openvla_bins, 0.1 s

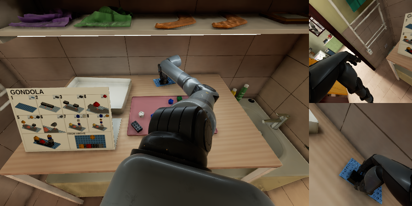R 68 -171 960, 0 71 71, -30 -67 67, 26, tips 17 25 123, 25 67 125, 6 67 124, -14 43 56. L -507 197 150, 0 71 70, 96 19 -19, 96, tips 17 13 122, 29 -106 123, 6 -107 125, -18 -107 121. Base. Head -75 45. Camera 594, 0 -71 -70

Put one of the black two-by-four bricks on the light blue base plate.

128 128 129 129 126 127 0 128 128 128 128 128 128 128 128 128 128 128 128 128 128 128 128 128 128 255 128 128 128 128 128 128 128 128 128 128 128 128 128 128 128 128 128
